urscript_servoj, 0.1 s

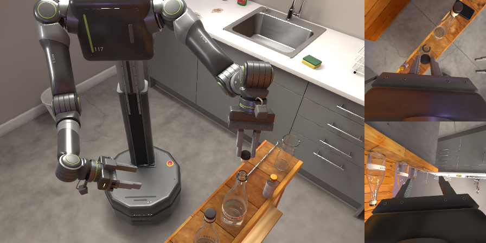R joints 50 -5 49 63 -87 -95, 617 91 112, -13 88 -46, -95 -25 -20, 70. L joints 57 41 74 -139 109 -3, 682 413 308, 41 -6 -91, -13 -99 0, 25. Torso joints 915. Camera 1189 223 937, -71 3 -71, 3 100 0
servoj([0.8661, -0.0932, 0.8506, 1.1017, -1.5205, -1.6509]) # right
rq_move(92) # right
servoj([0.9941, 0.7225, 1.3002, -2.4258, 1.8962, -0.0482]) # left
rq_move(196) # left
set_torso([0.915])

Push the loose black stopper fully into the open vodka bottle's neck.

servoj([0.8672, -0.0925, 0.8481, 1.1029, -1.5200, -1.6523]) # right
servoj([1.0112, 0.7075, 1.2678, -2.4470, 1.8853, -0.0626]) # left
rq_move(255) # left
